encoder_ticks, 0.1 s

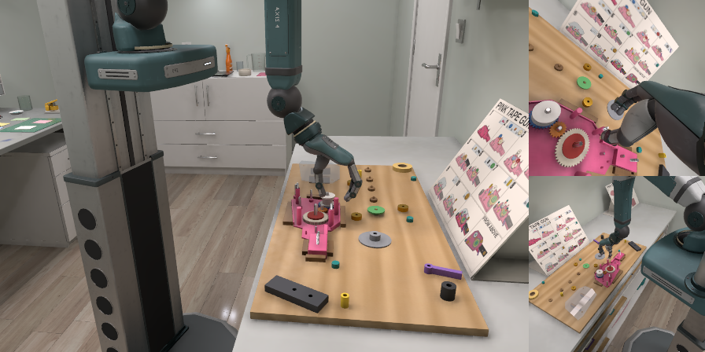R joints -2 58 122 -37 -3, 516 32 103, 1 -3 -100, 100 9 0, 42, tips 15 18 124, 24 76 126, 7 75 125. Torso joints 836. Base. Camera 771 -843 493, -41 84 -36, 90 43 -3
2021,2712,3435,1622,2010,42,15,18,124,24,76,126,7,75,125,836,0,0,2048

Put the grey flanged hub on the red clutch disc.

2043,2737,3326,1704,2031,42,15,18,124,24,76,126,7,75,125,836,0,0,2048
